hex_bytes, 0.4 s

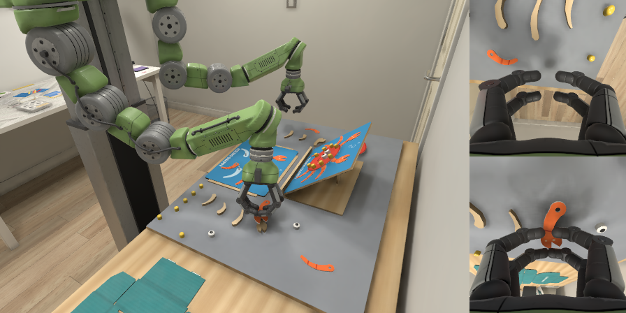R 32 537 570, -8 94 -34, 97 0 -23, 8, tips 18 -11 130, 18 14 130, -18 6 130, -18 -6 130. L 212 503 1152, 0 100 0, -90 0 44, 19, tips 18 18 131, 18 -18 131, -18 -18 130, -18 17 130. Base. Camera 580, -3 53 85, 100 6 0

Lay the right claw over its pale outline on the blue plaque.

BC27706806E7801517FFF800800800800800800800800800800800800800800800800800800D8D800800800800800800800800800800800800800800800
